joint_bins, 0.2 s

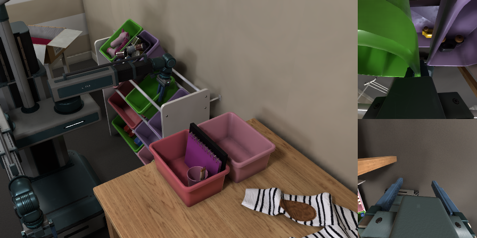R joints 0 102 137 0 -90 0, 690 -169 632, 0 0 -100, 0 -100 0, 80. L joints 85 79 81 -2 -107 9, 90 659 642, -6 -29 -96, 100 6 -8, 13. Torso joints 381. Camera 1693 -160 1854, -69 41 -60, 53 85 -3

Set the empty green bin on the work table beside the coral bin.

128 128 128 128 128 128 255 128 128 128 127 128 128 1 129
